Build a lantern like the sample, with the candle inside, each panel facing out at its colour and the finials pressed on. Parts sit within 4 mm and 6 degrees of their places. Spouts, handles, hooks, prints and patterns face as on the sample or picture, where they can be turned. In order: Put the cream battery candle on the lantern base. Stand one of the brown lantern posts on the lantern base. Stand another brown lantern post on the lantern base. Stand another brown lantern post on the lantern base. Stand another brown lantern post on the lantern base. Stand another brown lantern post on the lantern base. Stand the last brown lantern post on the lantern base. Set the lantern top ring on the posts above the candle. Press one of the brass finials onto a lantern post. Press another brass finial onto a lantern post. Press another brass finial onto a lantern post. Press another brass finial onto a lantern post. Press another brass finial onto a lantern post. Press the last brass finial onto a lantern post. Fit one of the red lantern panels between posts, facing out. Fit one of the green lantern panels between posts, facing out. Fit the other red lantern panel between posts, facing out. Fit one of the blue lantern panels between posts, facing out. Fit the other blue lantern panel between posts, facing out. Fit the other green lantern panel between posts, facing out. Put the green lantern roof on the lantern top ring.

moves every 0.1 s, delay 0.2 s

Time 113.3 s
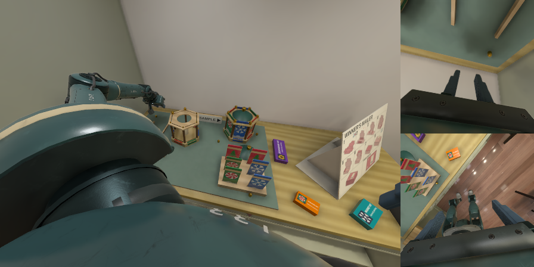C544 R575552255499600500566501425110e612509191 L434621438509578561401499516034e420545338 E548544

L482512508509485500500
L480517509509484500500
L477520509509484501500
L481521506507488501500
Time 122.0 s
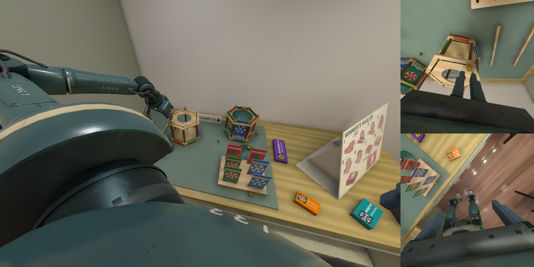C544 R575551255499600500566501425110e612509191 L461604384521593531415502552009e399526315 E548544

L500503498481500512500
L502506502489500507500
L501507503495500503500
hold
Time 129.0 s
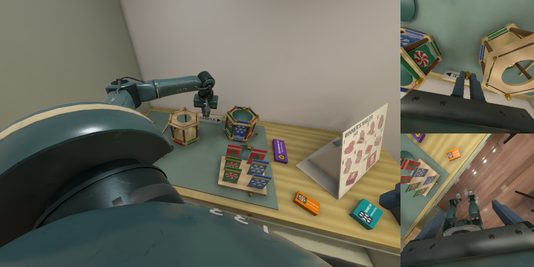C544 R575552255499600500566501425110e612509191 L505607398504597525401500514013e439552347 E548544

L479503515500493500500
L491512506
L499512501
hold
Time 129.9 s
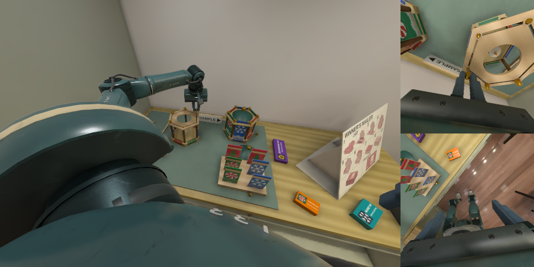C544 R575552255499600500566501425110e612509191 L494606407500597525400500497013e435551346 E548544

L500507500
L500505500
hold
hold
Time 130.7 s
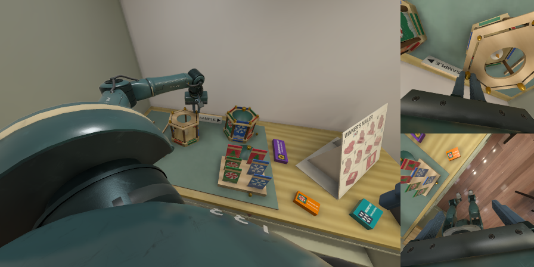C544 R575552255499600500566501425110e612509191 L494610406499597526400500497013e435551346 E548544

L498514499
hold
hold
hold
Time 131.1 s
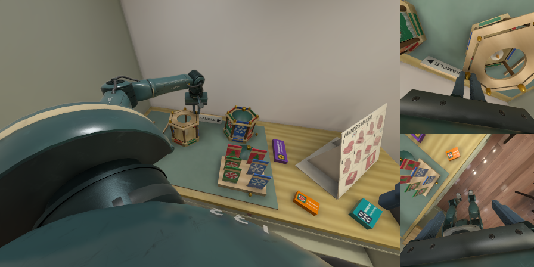C544 R575552256499600501566501425110e612509192 L494610407499597526400500497013e436552347 E548544

L500505500499500500500
L500499500500500500500
L500498500
hold
hold
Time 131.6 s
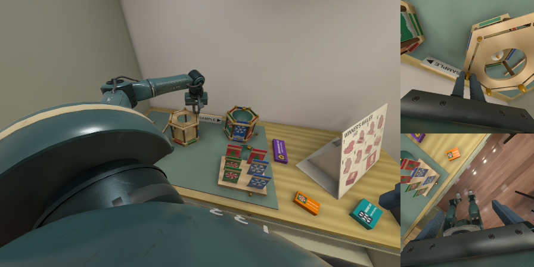C544 R575552255499600500566501425110e612509191 L494610406499597526400500497013e436552346 E548544

hold
L501498500501500500512
hold
L500499500500500500500
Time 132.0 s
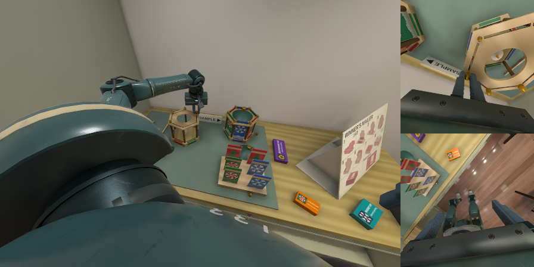C544 R575551255499600500566501425110e612509191 L494610406499597526400500497013e436552346 E548544

hold
hold
hold
L500499500
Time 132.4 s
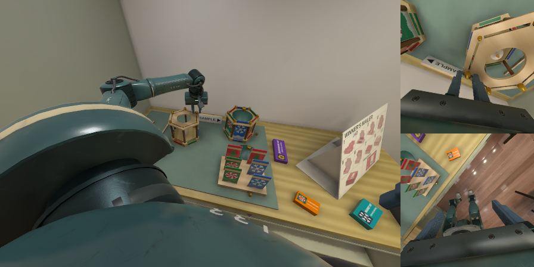C544 R575552255499600500566501425110e612509191 L494610406499597526400500497025e436552346 E548544

L500490500
L500478500
L500465500
L500458499
L500463500
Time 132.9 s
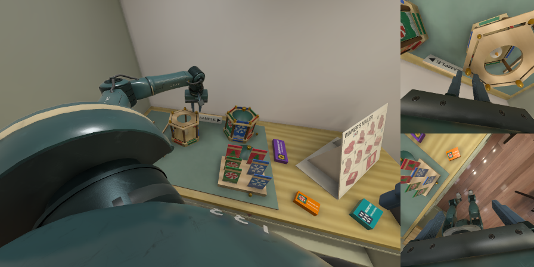C544 R575552255499600500566501425110e612509191 L494605406499596526400500497025e435551346 E548544

L500474500
L500487500
hold
hold
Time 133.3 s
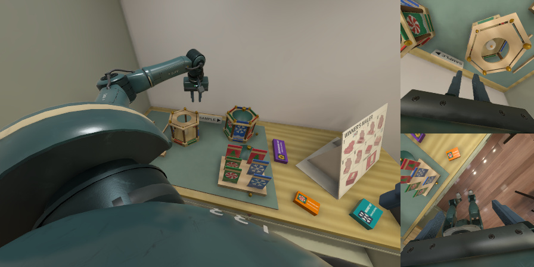C544 R575552255499600500566501425110e612509191 L494590406499596526400500497025e436547347 E548544

hold
B501499497
B505496487
B511491472
B517486457
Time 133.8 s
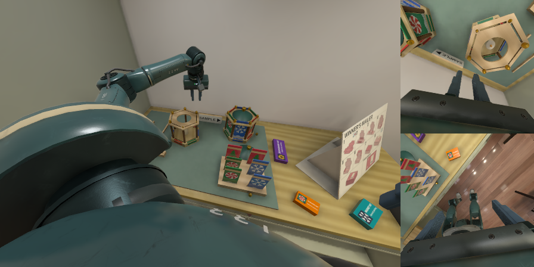C544 R575551255499600500566501425110e613509190 L494589406499596526400500497025e438547347 E548544

B522481445
B525478436
B527476430
B528475427
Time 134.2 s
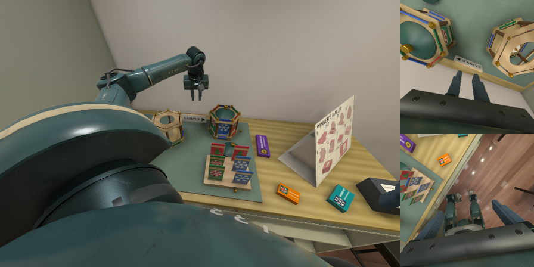C544 R575552255499600500566501425110e612509191 L494590406499597526400500497025e436547347 E548544

B528475427
B527476429
B525479436
B521482446
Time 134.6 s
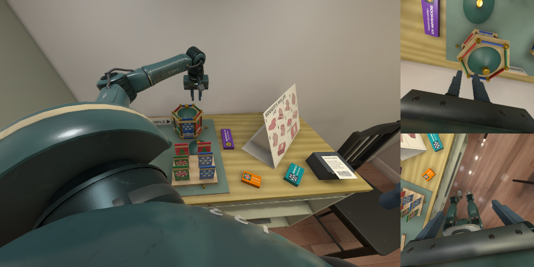C544 R575552255499600500566501425110e612509191 L494590406499597526400500497025e436547347 E548544

B516487458
B511491472
B505496487
hold
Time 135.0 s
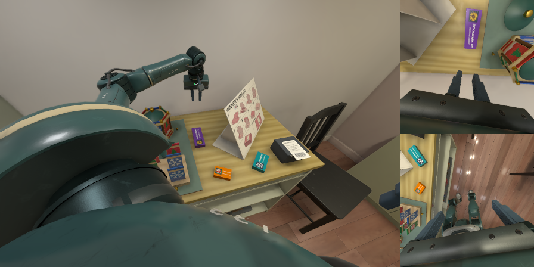C544 R575552255499600501566501425110e612509191 L494590406499597526400499497025e435547347 E548544

hold
hold
hold
hold
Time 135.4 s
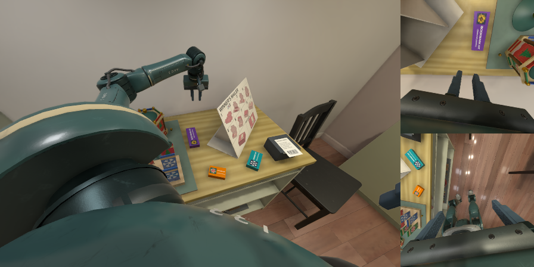C544 R575552255499600500566501425110e612509191 L494589406499596526400500497025e436547347 E548544

hold
hold
L492498501499503500509
L483498501496507500500
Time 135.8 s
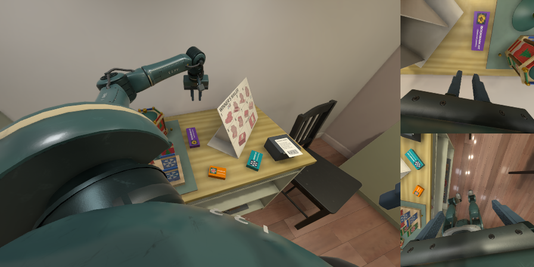C544 R575552255499600500566501425110e612509191 L494590406499596526400500497025e436547347 E548544

L473511501491517501500
L467527500485528502500
L464537500483534504500
L465538500483535506500
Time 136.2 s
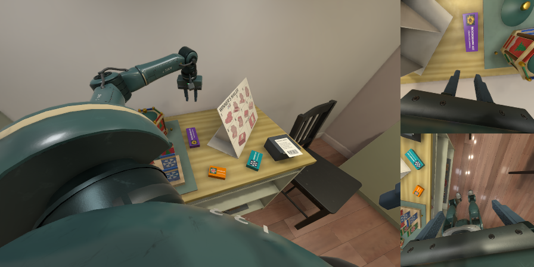C544 R575552255499600501566501425110e612509191 L486592407502599517401499515034e432546346 E548544

L464538499484536509500
L463537499485536511500
L463537500487536513500
L463538501488535514500
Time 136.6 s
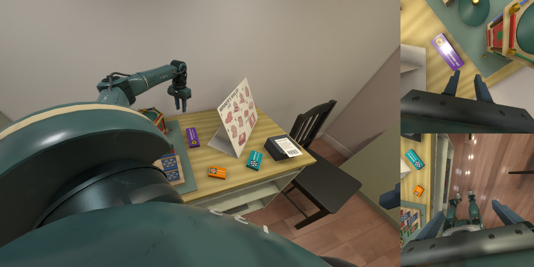C544 R575552255499600500566501425110e612509191 L470608407494600493421500562034e435549346 E548544

L466540503491531514500
L472541503494525512500
L482535502497515507500
L492525501500506502500
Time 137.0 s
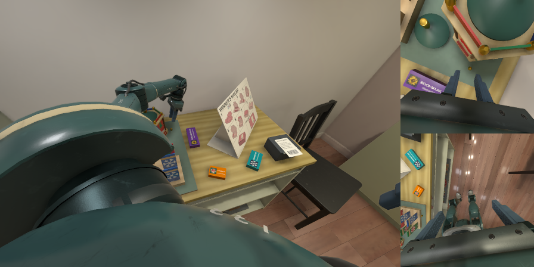C544 R575552255499600500566501425110e612509191 L455625408469594486458500591034e444556348 E548544

L498513500
L500505500
hold
hold
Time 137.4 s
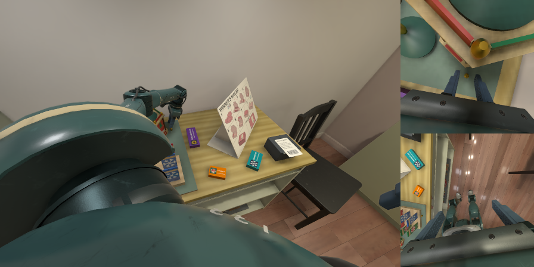C544 R575552255499600500566501425110e612509191 L452634408464593488467500594034e447560348 E548544

L501511501500500500493
L501523502499499500500
L501525501
L501519500
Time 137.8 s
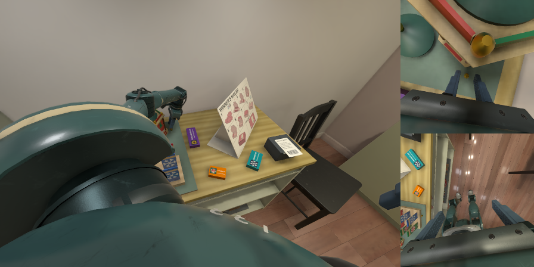C544 R575552255499600501566501425110e612509191 L452637409464593488467500594027e449561348 E548544

L500510499
hold
hold
L500500500500500500473
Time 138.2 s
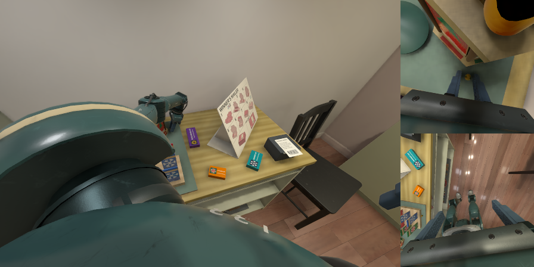C544 R575552255499600500566501425110e612509191 L453644409465593487466500594027e457566348 E548544

hold
hold
hold
hold
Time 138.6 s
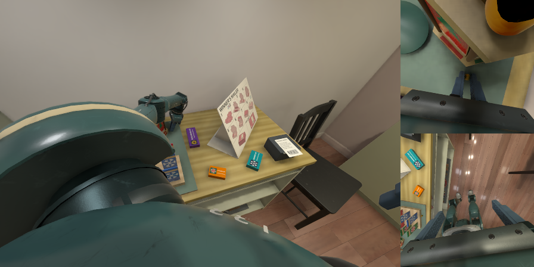C544 R575552255499600500566501425110e612509191 L453644409465593487466500594014e457566347 E548544

hold
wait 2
L501489500
L504477499
L507462497
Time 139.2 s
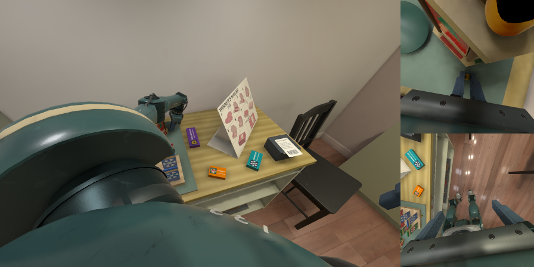C544 R575552255499600500566501425110e612509191 L453643409465593487466500594013e457566347 E548544

L512452494500500499500
L514445492
L515444490500500500500
L515444490
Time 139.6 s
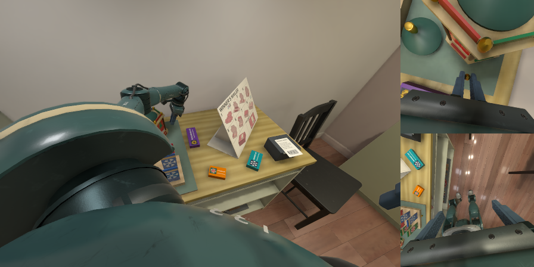C544 R575552255499600500566501425110e612509191 L456627407465593487466500594013e446558348 E548544

L514445491
L513448491
L512452492
L510464494
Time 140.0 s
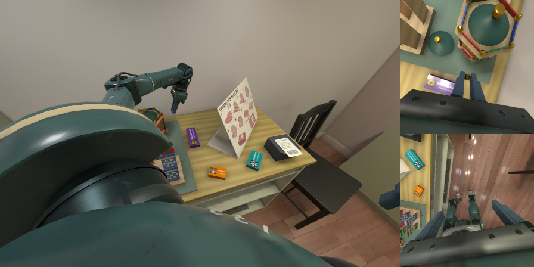C544 R575552255499600500566501425110e612509191 L462603402465593488466500594013e439550348 E548544

L507477496
L504489497
L501497499
hold
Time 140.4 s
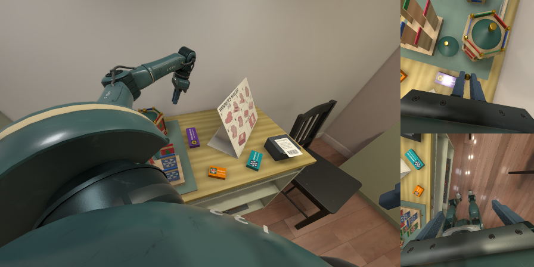C544 R575552255499600500566501425110e612509191 L466589400465593487466500594013e439546348 E548544

hold
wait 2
B499501504
B495504514
B490507529
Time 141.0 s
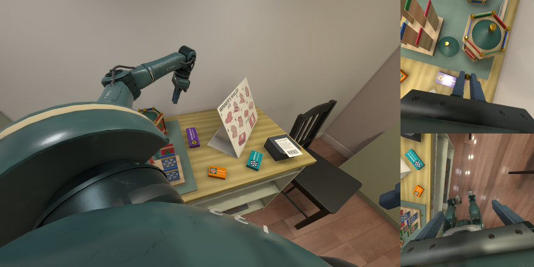C544 R575552255499600500566501425110e612509191 L466589400464593487466500594013e439546348 E548544

L498500500500500499500 B485510544
B481513557
L499500500 B478515565
B476517572
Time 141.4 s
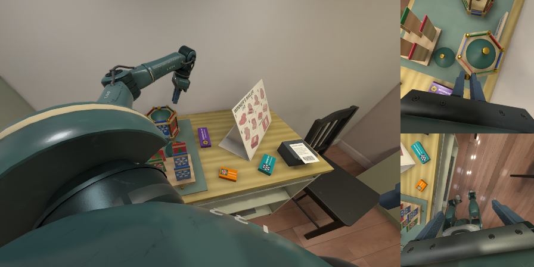C544 R575552255499600500566501425110e613509189 L466589400465593487466500594013e443546349 E548544

B476517573
B477516571
B478514565
B481513556
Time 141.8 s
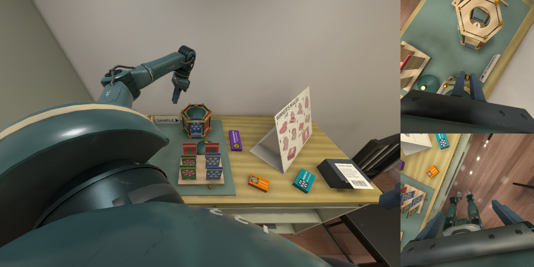C544 R575552255499600500566501425110e613509188 L466589400465593487466500594013e444546349 E548544

B486510543
B491507529
B496503514
hold
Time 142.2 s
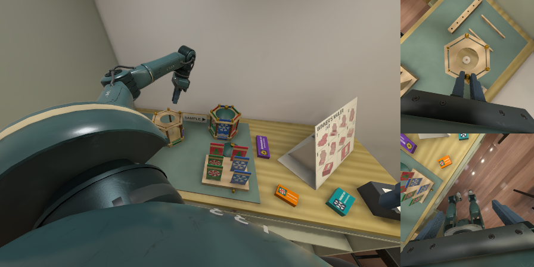C544 R575551255500600500566500425110e613509190 L466589400465593487466500594013e441546349 E548544

hold
hold
hold
hold
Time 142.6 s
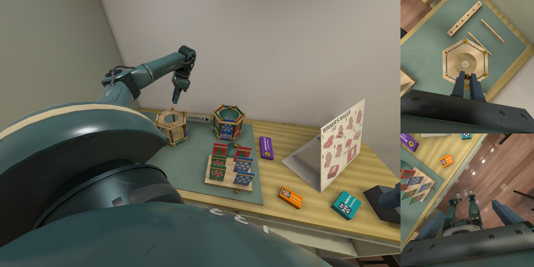C544 R575552255499600500566501425110e612509191 L466589400465593487466500594013e439546348 E548544

hold
hold
L504498495
L509498489e496495499
L515509481e494497498
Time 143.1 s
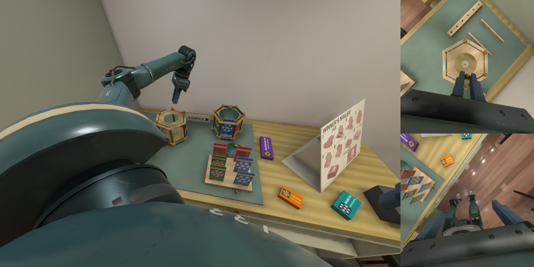C544 R575552255499600500566501425110e612509191 L466589399465593487466500594013e439546348 E548544

L520523475
L519532475500500501500
L516533480
L509527489
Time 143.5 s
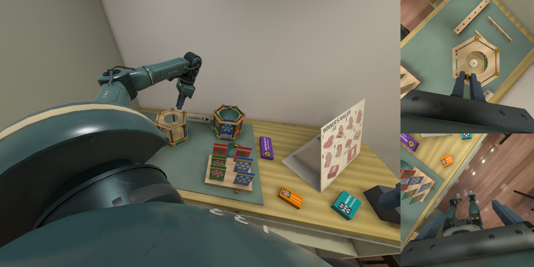C544 R575552255499600500566501425110e612509191 L473595391464593487466500594013e437545347 E548544

L504520496
L501510500
L500504500
hold
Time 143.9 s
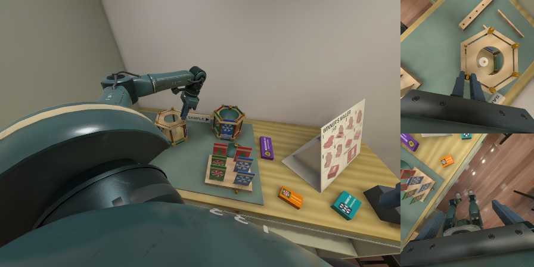C544 R575552255499600500566501425110e612509191 L476605386464592487466500594013e437549347 E548544

hold
L499502500
L499505500
L499508500
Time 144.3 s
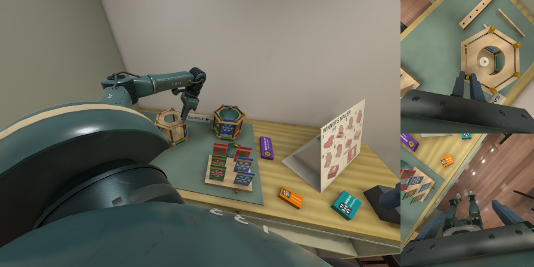C544 R575552255499600500566501425110e612509191 L476606386464592487466500594013e437549347 E548544

L500508500
L500505500
hold
hold
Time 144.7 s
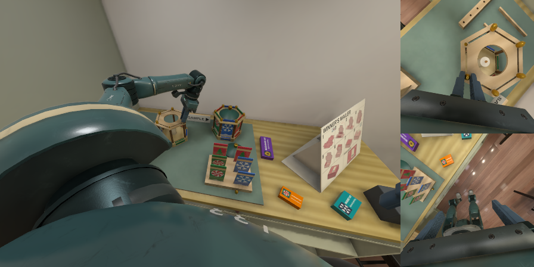C544 R575552255499600500566501425110e612509191 L476609386464592487466500594013e437549347 E548544

hold
L500504500
L499507500
L499509500
L499512500
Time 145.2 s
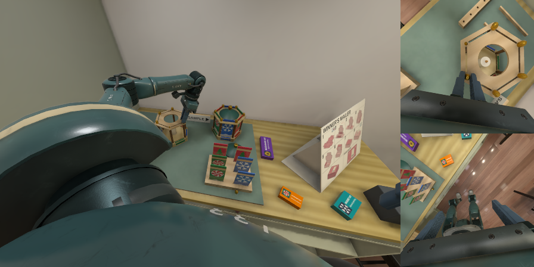C544 R575552255499600500566501425110e612509191 L476610387464593487466500594013e437550347 E548544

L499512500499500500500
hold
hold
hold
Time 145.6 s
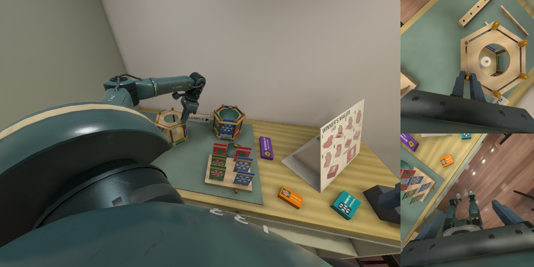C544 R575552255499600501566501425110e612509192 L476611387464592487466500594014e438550348 E548544

L499504500
L500499500500500500500
L500498501
L500498500
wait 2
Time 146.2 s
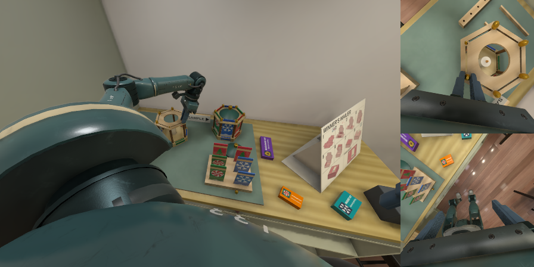C544 R575551255499600500566501425110e612509191 L476610386464592487466500594013e438550347 E548544

L500499500
L500499500500500500512
hold
hold
hold
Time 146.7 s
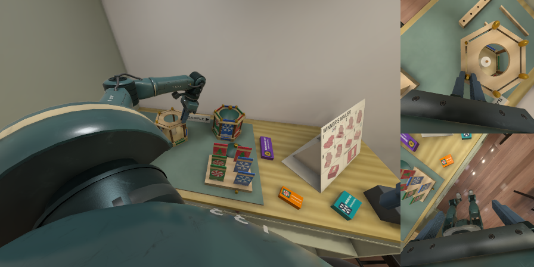C544 R575551255499600500566501425110e612509191 L476610387464592487466500594017e438550347 E548544

hold
hold
L500496500
L500486500
L504477495500499499500
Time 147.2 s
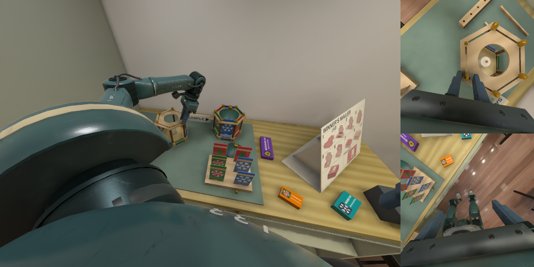C544 R575552255499600500566501425110e612509191 L475610387464592487466500594025e438550347 E548544

L514472482501497498500
L524476469502493496500
L532487459504488493500
L536497453505484490495
